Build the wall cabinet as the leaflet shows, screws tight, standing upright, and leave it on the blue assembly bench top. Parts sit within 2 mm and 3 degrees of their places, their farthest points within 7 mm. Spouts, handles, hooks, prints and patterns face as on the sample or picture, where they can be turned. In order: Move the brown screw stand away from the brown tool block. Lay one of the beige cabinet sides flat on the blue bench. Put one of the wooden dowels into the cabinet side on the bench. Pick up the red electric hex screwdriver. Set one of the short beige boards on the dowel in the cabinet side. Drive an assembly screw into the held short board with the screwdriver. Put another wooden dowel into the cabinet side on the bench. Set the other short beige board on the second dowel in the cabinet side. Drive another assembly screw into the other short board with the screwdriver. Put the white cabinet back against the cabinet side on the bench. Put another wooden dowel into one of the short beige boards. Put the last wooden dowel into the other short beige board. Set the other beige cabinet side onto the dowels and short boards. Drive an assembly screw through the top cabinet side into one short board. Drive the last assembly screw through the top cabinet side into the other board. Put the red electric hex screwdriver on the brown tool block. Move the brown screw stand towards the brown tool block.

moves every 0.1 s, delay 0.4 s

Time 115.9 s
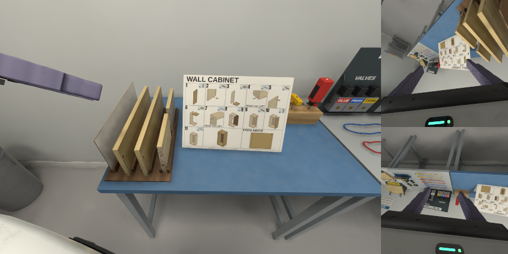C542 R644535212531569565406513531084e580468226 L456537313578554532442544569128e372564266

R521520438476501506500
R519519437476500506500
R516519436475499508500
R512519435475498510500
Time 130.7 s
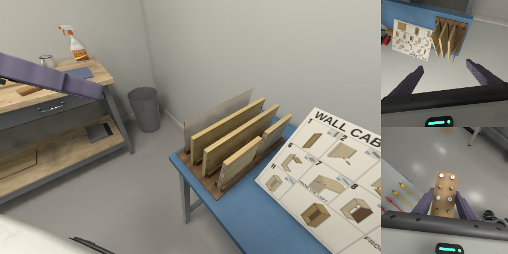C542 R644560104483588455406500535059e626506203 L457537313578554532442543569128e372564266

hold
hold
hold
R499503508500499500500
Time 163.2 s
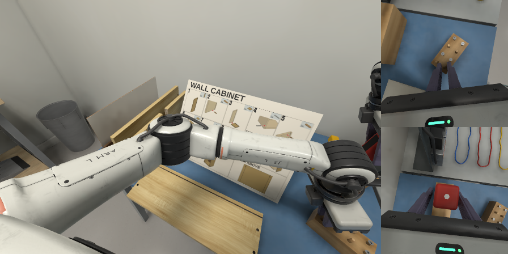C542 R644596321537591480453500412069e610534260 L592615282542591495487500401016e491557302

R500490500500500500490 L500492500
R500479500 L499484500
R499465500 L493476499500497500500
R499456500500499500500 L485473498500493500500
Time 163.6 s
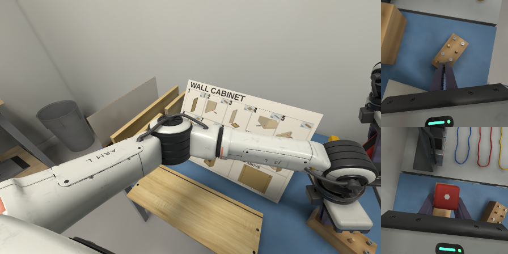C542 R644596321537591480453500412042e610534260 L592615282542591495487501401006e491557302

R498459494500493499500 L471479497499486500500e482494515
R497467487500485498500 L458488497499480500500e476500517
R496477480500478498500 L452499496500477501500e473505516
R494483476500473499500 L449507495500476501500
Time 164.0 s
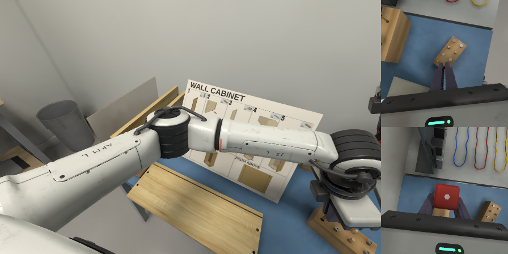C542 R644585321537591480453500412042e610530260 L590607282542591497491501400006e490553303

R492486474500470499500 L447512495500475501500
R491485473499468498500 L447514496500475501500
R491485473499468498500 L456518496499479501500
R491485474500468498500 L468521497499485501500
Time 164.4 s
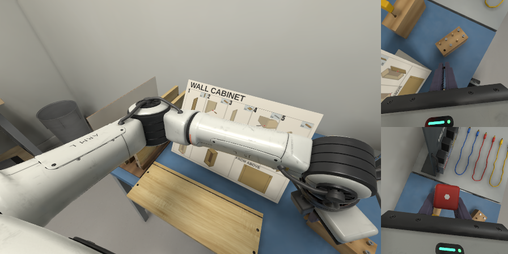C542 R643572314544589491478501402042e618524249 L572603281542590509521500402006e480552310

R491486474500469498500 L482522499500492501500e494515498
R490486475499470498500 L493519499500497501500
R492489481499477499500 L498512499
R495493488499485500500
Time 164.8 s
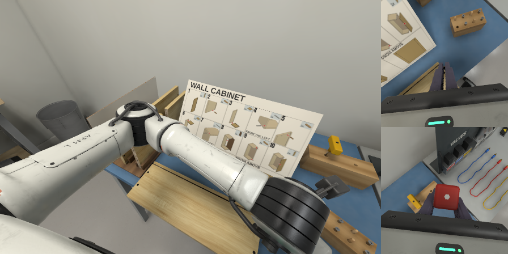C542 R639566303546588514527501404042e629524226 L552609279537590522552499415006e472556314

R497496495500492500500
hold
hold
L501503501
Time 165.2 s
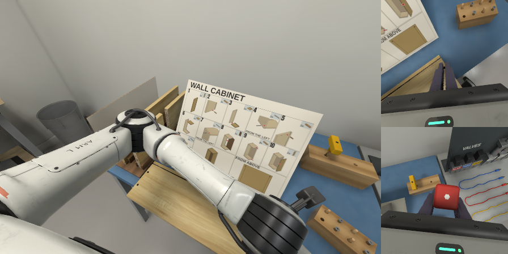C542 R635561293539587531562500421042e633527207 L548616279535591524556500417006e469561313

L501505501
L500506500
L500506500
L500506500
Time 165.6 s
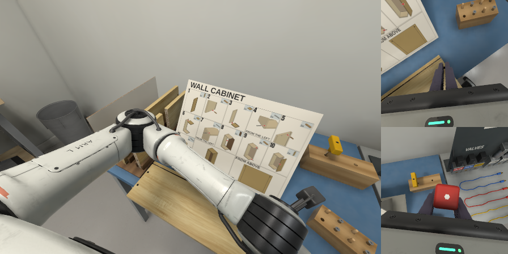C542 R635560292538587533565500424042e633528204 L549616279535591524556500417006e469561313

L500506500
L500505500
L500506500
hold
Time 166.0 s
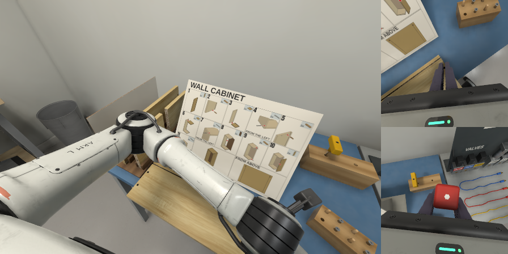C542 R635560292538587533565500424042e633528204 L549618279535591524556500417006e469562313

hold
hold
L500502500500500500510
L500500500500500500509
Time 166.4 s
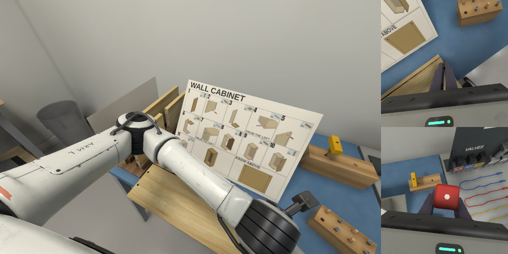C542 R635560292538587533565500424042e633528204 L549620279535590524556500417006e469563313

hold
L500500500499500501500
L500498500498500504500
L499496500496500507500
L498495499492500512500
L498493498489500515500
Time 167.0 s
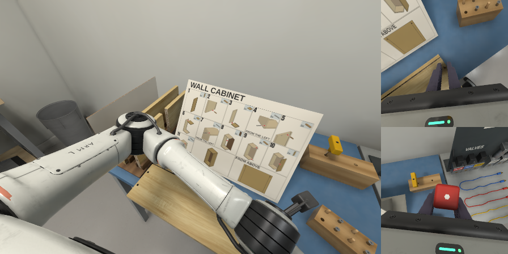C542 R635560292538587533565500424042e633528204 L549620279535590524556500417016e469563313

L498493498490500513500
L498495498494500509485
L498497499497500505500
hold
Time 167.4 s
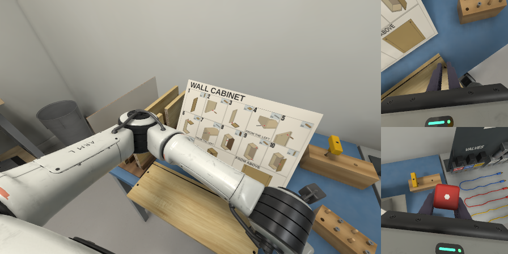C542 R635560292538587533565500424042e633528204 L548619279525595517556501417015e472561312

hold
hold
hold
L500501500
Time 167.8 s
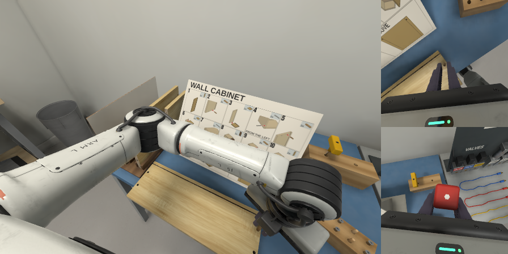C542 R635560292538587533565500424042e633528204 L548616278510599507556500417015e476558311

L500505500
L500509500
L500510500
L500512500e498509498
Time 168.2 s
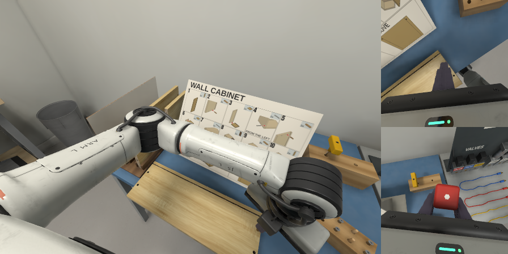C542 R635560292538587533565500424042e633528204 L548616278510599507556500417000e476558311

L500516500
L500517500
hold
hold
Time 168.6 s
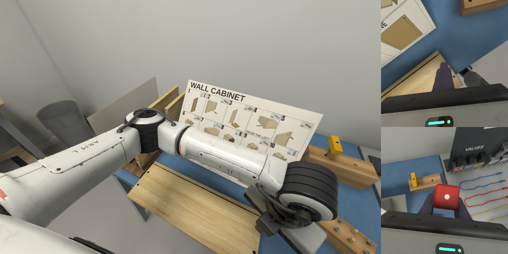C542 R635560292538586533565500424042e633528204 L548619278510599507556500417000e476559311

L499517500
hold
L500516500
L499509500
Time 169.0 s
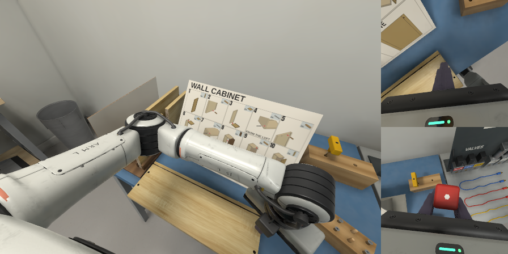C542 R635560292538586533565500424042e633528204 L548620279511599508556500417000e476561311

L500501500
L500493500
L500485500500500500536
L499476503500497499500
L499470511500493499500
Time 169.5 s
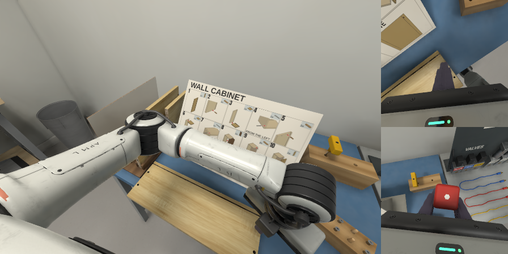C542 R635560292538587533565500424042e633528204 L548619278510599507556500417000e476560310

L498467529501483499500e494472509
L498465545501473499500e489469511
L496463551501469499500e487466510
L494463551501469499500e487466508
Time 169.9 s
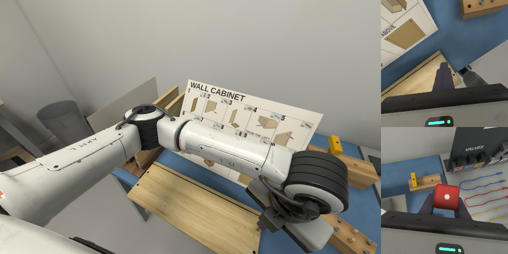C542 R635560292538587533565500424042e633528204 L548611280510599507559500419000e476557311

L492463551501469498500e485462506
L490464551501469498500e486465504
L488462550501469497500e489472502
L486462548501469497500e488468500
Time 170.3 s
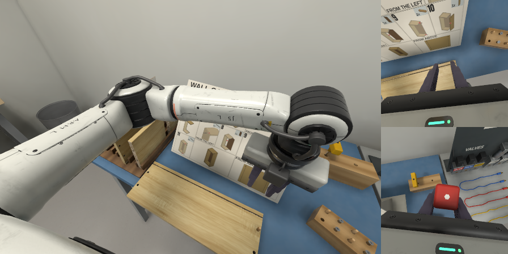C542 R635560292538587533565500424042e633528204 L546596299508599513586500449036e472544315

L483463547501469497500e489468498
L482462547502469497500e491474497
L479465545502469498500e493475495
L476468544501469497500e493476495
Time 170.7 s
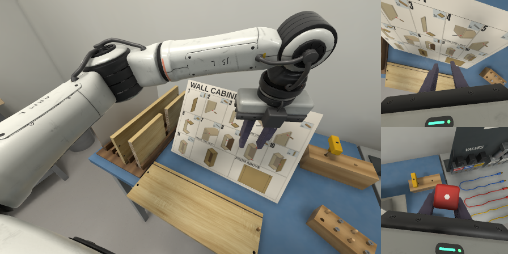C542 R635560292538587533565500424042e633528204 L542579321504599516600496495036e466530317

L474471542501469496500
L472476540501469497500
L469482539501469497500
L467487537501469497500
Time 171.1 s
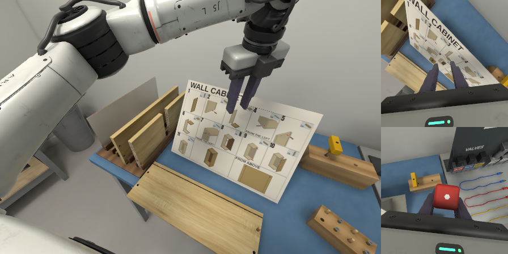C542 R635560292538587533565500424042e633528204 L533563342500598519590492542036e462517316

L465493534501468496500
L464498532501468496500
L462503530501468497500
L461507528500468497500
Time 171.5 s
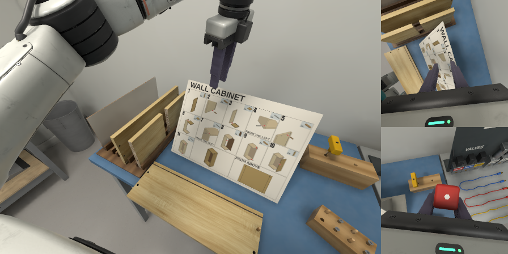C542 R635560292538587533565500424042e633528204 L520553360496598518560488579036e459511315

L460510526500469496500
L459513524500469496500
L459516521500468496500
L459517519499468496500
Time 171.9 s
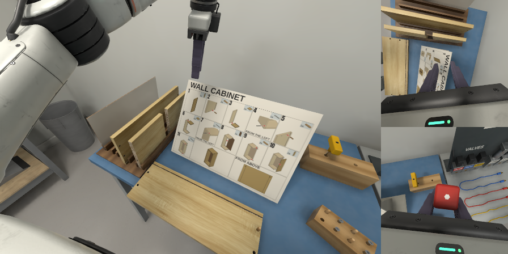C542 R635560292538587533565500424042e633528204 L503553373493599515514486598036e456511315

L458520516499468496500
L458522513499468496500
L458523510498468496500
L459524508497469496500
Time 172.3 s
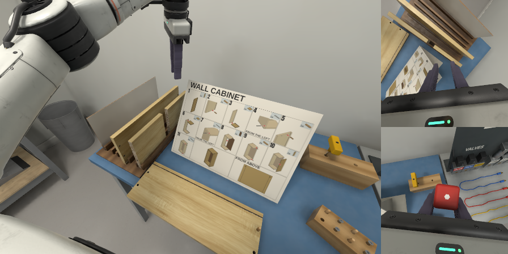C542 R635560292538587533565500424042e633528204 L485559384493599511465487593036e449514318

L460524506497470496500
L463522505498472496500
L473517503498479497500
L484510502499487499500
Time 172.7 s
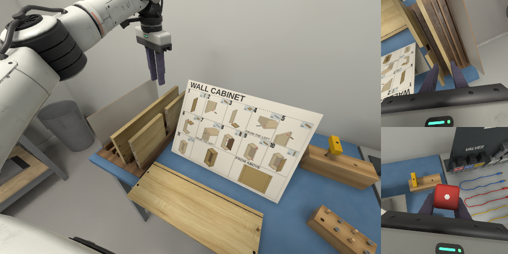C542 R635560292538587533565500424042e633528204 L467569389496600505424493565036e440520319

L493505501500494500500
hold
hold
hold
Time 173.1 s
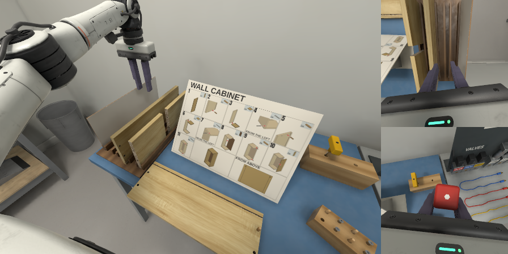C542 R635560292538587533565500424042e633528204 L453577391500600500405500533036e433525320

hold
hold
L500499499
hold
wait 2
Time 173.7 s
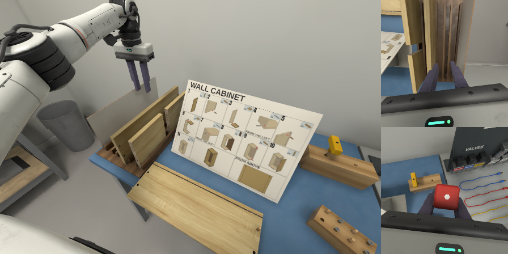C542 R635560292538587533565500424042e633528204 L451578391500600500405500530036e431525320

B497500498
B487500494
B473500487
B460501481
B450501476
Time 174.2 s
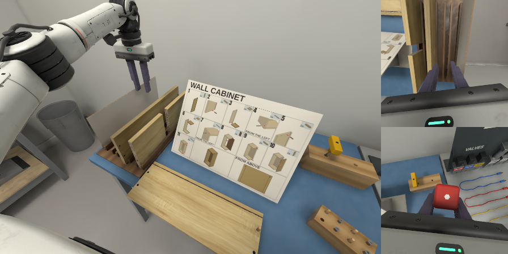C542 R635560292538587533565500424042e633528204 L452578391500600500405500530036e431525320

R500498497 L500499499 B443501473
B440502471
B441502471
B446501474
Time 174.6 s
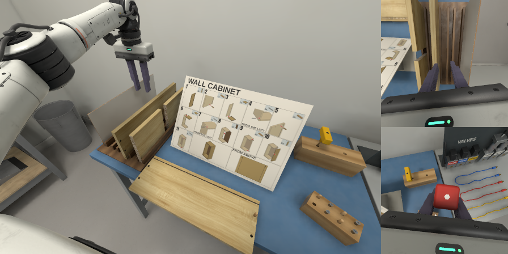C543 R635561292538587532565500424042e633528204 L451578391500600500405500530036e431525319

B454501478
B464501482
R499500503 L499501501 B476501488
R499500503499500500500
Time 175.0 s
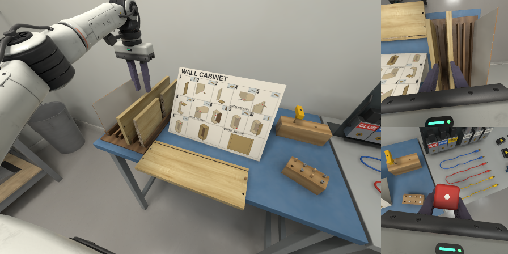C542 R635560292538587533565500424042e633528204 L452578391500600500405500530036e431525320

hold
hold
hold
hold
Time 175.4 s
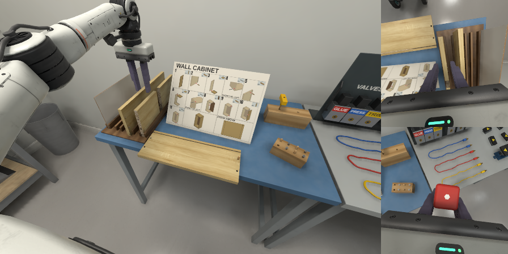C542 R635560292538586533565501424042e633528204 L452578391500600501405500530036e431525320

hold
hold
R495501507500499500500
R488503516499498500500
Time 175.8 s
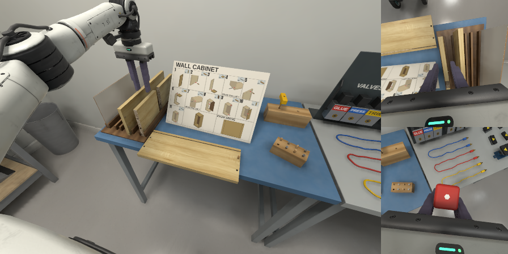C543 R635561292538587532565500424042e633528204 L451578391500600500405500530036e431525319

R479506530499497501500
R472509542499495501500
R468511547499494501500
R467511549499494502500
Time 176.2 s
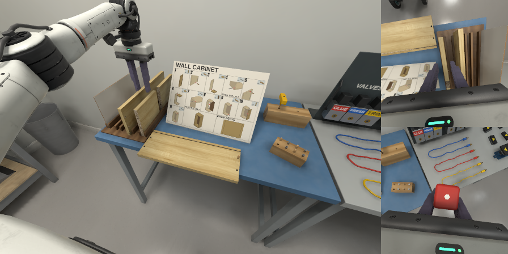C542 R634561294537587533566500425042e633528205 L451578391500600500405500530036e431525320

R467510549499494502500
R466511549499494501500e480494546
R466511549499494501500
R467510549500494501500
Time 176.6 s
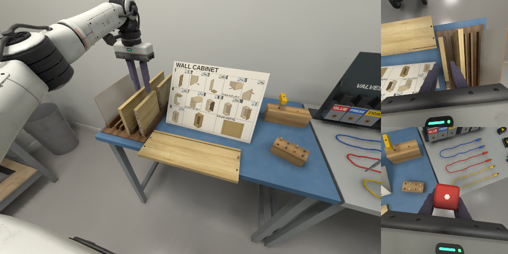C542 R623565310534588533571499429042e630525222 L451578391500600501405500530036e431525320

R470513544500495501500
R476516537500495501500
R486517522500497501500
R495516508
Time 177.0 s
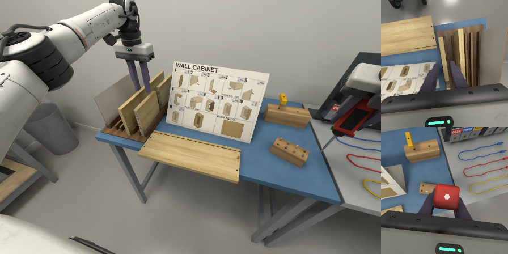C542 R608571332529590533576499436042e621523243 L452578391500600501405500530036e430525320

R500509500
hold
hold
R500499500
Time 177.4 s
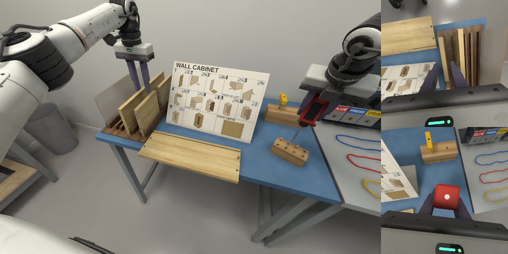C543 R597578348525591533580499441042e611525257 L452578391500600500405500530036e431525319

hold
hold
R500502499 L500508500
R499505499 L500517500
